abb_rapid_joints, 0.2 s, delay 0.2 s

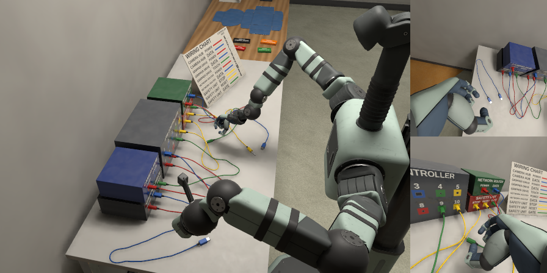R joints 119 46 19 111 16 41 20, 546 -324 889, 44 36 -82, 61 -79 -2, 14, tips 14 20 90, 14 58 91, 5 36 62, -8 34 55. L joints 150 63 43 91 67 -42 1, 477 315 1152, -11 -84 -53, -64 -35 69, 15, tips 14 -20 90, 14 -58 92, 5 -36 63, -8 -34 55. Torso joints 762. Base. Camera 314 839 1867, 18 -74 -65, -97 -23 -1
T_ROB_R: MoveAbsJ [118.6,46.2,18.6,110.6,15.8,40.9,20.4], vmax, fine, tool0;
T_ROB_R: g_MoveTo 14.2;
T_ROB_R: Set_thumb [14.0,20.5,90.3];
T_ROB_R: Set_index [14.1,58.3,91.4];
T_ROB_R: Set_middle [5.5,36.2,62.4];
T_ROB_R: Set_ring [-8.4,33.9,55.5];
T_ROB_L: MoveAbsJ [150.3,63.3,42.9,90.8,66.5,-42.1,1.0], vmax, fine, tool0;
T_ROB_L: g_MoveTo 14.7;
T_ROB_L: Set_thumb [13.7,-20.0,90.3];
T_ROB_L: Set_index [14.2,-58.1,91.9];
T_ROB_L: Set_middle [5.5,-36.4,62.5];
T_ROB_L: Set_ring [-8.2,-34.0,55.3];
Set_torso [762.3];
Set_base [0.0,0.0,0.0];

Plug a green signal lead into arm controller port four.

T_ROB_R: MoveAbsJ [115.2,46.4,16.7,109.5,8.2,43.0,15.0], vmax, fine, tool0;
T_ROB_R: g_MoveTo 14.9;
T_ROB_R: Set_thumb [13.9,20.2,90.4];
T_ROB_R: Set_index [13.6,58.3,91.3];
T_ROB_R: Set_middle [5.5,36.2,62.5];
T_ROB_R: Set_ring [-8.4,33.3,55.2];
T_ROB_L: MoveAbsJ [150.4,63.3,42.9,90.9,66.6,-42.1,1.0], vmax, fine, tool0;
T_ROB_L: g_MoveTo 14.1;
T_ROB_L: Set_thumb [13.8,-19.9,90.2];
T_ROB_L: Set_index [14.2,-58.0,91.9];
T_ROB_L: Set_middle [5.5,-36.5,62.7];
T_ROB_L: Set_ring [-9.0,-34.0,55.4];
Set_base [0.1,0.0,0.0];
